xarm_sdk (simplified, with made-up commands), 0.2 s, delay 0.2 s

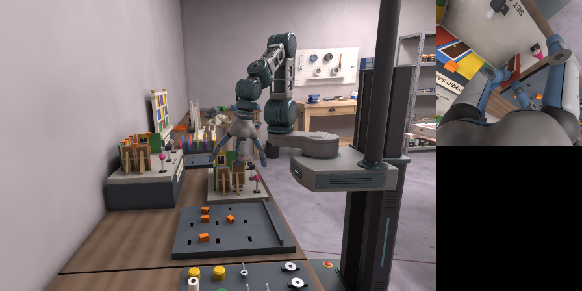R 395 107 118, 16 1 -99, -7 100 0, 1, tips 0 -8 156, 98 0 155, 0 12 156, -98 0 155. Base. Camera 421 988 402, 5 -97 -24, -100 -4 -5
arm.set_servo_cartesian([395.3, 107.5, 118.3, -180.0, 9.5, -176.1])
arm.set_gripper_position(5)
arm.move_thumb(0.0, -7.9, 156.1)
arm.move_index(97.6, 0.0, 155.4)
arm.move_middle(0.0, 12.1, 156.2)
arm.move_ring(-97.8, 0.0, 155.4)
base.move(0.0, 0.0, 0.0)

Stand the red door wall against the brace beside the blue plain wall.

arm.set_servo_cartesian([398.0, 109.1, 116.0, -180.4, 9.2, -175.7])
arm.set_gripper_position(0)
arm.move_thumb(0.0, 16.7, 138.4)
arm.move_index(98.0, 0.0, 155.2)
arm.move_middle(0.0, -24.8, 126.8)
arm.move_ring(-97.4, 0.0, 155.6)
